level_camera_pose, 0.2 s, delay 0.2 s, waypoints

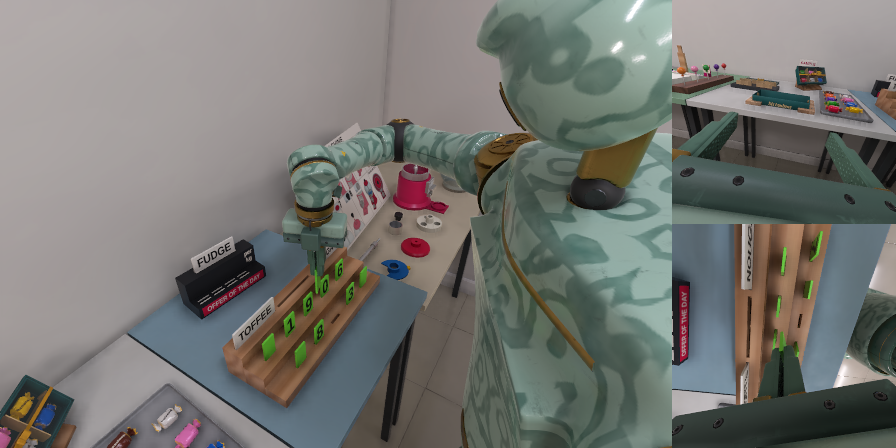R -37 485 562, 1 100 0, 98 -1 -18, 3. L 9 563 -77, -93 7 37, 37 13 92, 110. Base. Camera 645, 0 56 83, 100 0 0
R491621390501600500598499482003 L502641231407507537537513592110 B500500500

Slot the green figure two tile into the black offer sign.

R470619394500600500580499560000 L502641231407507536537514592110
